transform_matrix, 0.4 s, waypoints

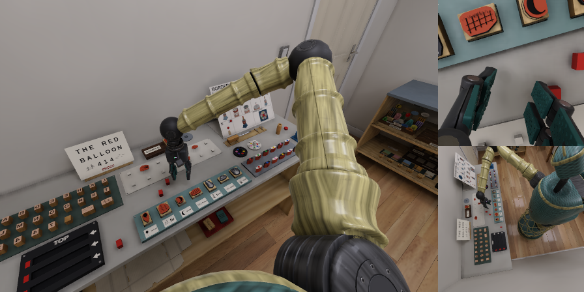R 645 -284 60, -4 0 -100, 63 78 -2, 48. Base. Head -40 40. Camera 116 -55 682, 59 -49 -64, -64 -77 0
matrix: -0.776 0.629 -0.040 0.645 0.630 0.777 0.002 -0.284 0.032 -0.024 -0.999 0.060; gripper: 0.048
base: 0.000 0.000 0.000
head: -0.696 0.701

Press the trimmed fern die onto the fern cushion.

matrix: -0.969 0.240 -0.068 0.726 0.240 0.971 0.002 -0.347 0.066 -0.015 -0.998 0.056
